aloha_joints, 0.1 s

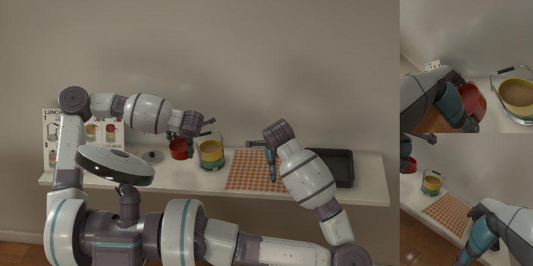R joints 23 76 57 134 88 -101 33, 471 -456 217, 0 0 -100, 100 0 0, 119, tips 21 -14 152, 30 130 154, 6 130 155. L joints 158 12 -102 112 86 -109 136, 642 -66 178, 13 11 -99, -70 -69 -17, 99, tips 22 2 153, 30 -118 155, 6 -118 154. Torso joints 284. Base. Camera -809 -496 1270, 80 19 -57, 15 -98 -12
[2.755, 0.206, -1.786, 1.952, 1.498, -1.911, 2.382, 0.83, 0.022, 0.002, 0.153, 0.030, -0.118, 0.155, 0.006, -0.118, 0.154, 0.403, 1.328, 0.998, 2.346, 1.536, -1.760, 0.574, 1.00, 0.021, -0.014, 0.152, 0.030, 0.130, 0.154, 0.006, 0.130, 0.155, 0.284, 0.000, 0.000, 0.000]

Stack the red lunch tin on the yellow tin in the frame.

[2.759, 0.118, -1.772, 1.904, 1.537, -1.913, 2.407, 0.71, 0.022, -0.016, 0.154, 0.030, -0.109, 0.156, 0.006, -0.109, 0.154, 0.402, 1.328, 0.996, 2.345, 1.534, -1.758, 0.574, 1.00, 0.021, -0.014, 0.152, 0.030, 0.130, 0.154, 0.006, 0.130, 0.155, 0.285, 0.000, 0.000, 0.000]
